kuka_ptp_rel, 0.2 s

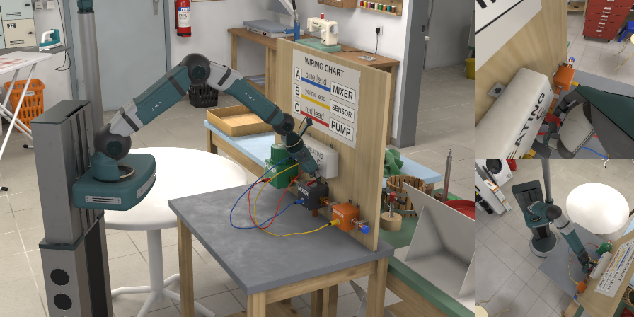R joints -26 46 85 21 97, 663 329 1020, 13 73 -67, 53 -63 -57, 3, tips 18 34 106, 19 58 108, 6 45 62. Torso joints 730. Base. Camera 738 -1738 1857, -15 92 -36, 99 16 -1

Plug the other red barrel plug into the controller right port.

PTP_REL {A1 -0.04, A2 -0.11, A3 0.05, A4 0.03, A5 0.03}
GRIP(0.0)
SET_thumb({thumb_x 0.3, thumb_y 2.9, thumb_z -1.1})
SET_index({index_x 0.6, index_y -2.9, index_z -2.4})
